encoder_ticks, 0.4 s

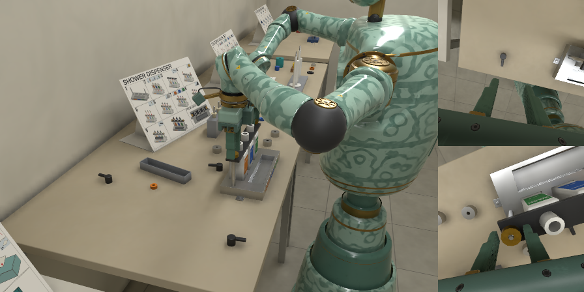R joints 104 35 -117 116 -116 79 -116, 399 -144 146, 1 0 -100, 12 99 1, 39. L joints 99 78 -85 128 136 -118 -89, 350 338 270, 0 0 -100, 1 -100 0, 39. Torso joints 378. Base. Camera 124 1206 730, 26 -86 -45, -96 -29 0
3234,2449,716,3369,730,2947,734,39,3172,2934,1076,3506,3591,703,1035,39,378,0,0,2048

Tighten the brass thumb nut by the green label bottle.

3280,2426,660,3369,775,2891,245,0,3172,2934,1076,3506,3591,703,1035,39,378,0,0,2048
